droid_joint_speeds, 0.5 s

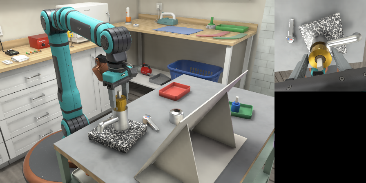R joints 25 -9 104 0 85 164, 511 -215 147, 0 0 -100, -17 -99 0, 61. Camera 933 -883 551, -42 80 -43, 89 45 -3

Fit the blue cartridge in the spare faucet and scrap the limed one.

[0.00, -0.01, 0.01, -0.01, -0.01, -0.08, 0.81]
